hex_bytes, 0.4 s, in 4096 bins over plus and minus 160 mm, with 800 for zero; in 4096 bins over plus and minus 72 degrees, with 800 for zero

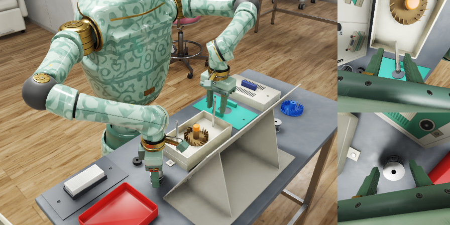R -57 707 668, 1 100 1, -1 1 -100, 62. L 146 619 894, 0 100 0, -74 0 67, 42. Base. Camera 1536, -2 58 81, 100 3 0

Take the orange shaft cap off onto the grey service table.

8008008008008008006FCC178277787FB808C1D9EF800800800
